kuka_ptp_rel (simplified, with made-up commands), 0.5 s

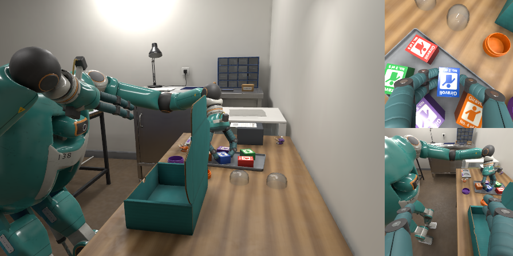R joints 52 67 9 115 132 -86 48, 384 -175 245, -14 88 -46, 99 17 2, 126, tips 0 -75 146, 12 74 147, -12 74 147. L joints 77 55 -35 87 -102 79 -107, 629 171 33, 25 -39 -89, -83 -55 1, 35, tips 0 26 145, 12 -26 146, -12 -26 146. Torso joints 395. Base. Camera 772 -741 363, -26 93 -24, 96 26 -2

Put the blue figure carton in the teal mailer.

L: PTP_REL {A1 4.62, A2 0.56, A3 0.61, A4 2.57, A5 2.41, A6 4.62, A7 3.14}
L: GRIP(20.4)
L: SET_thumb({thumb_x 0.0, thumb_y -1.0, thumb_z 0.1})
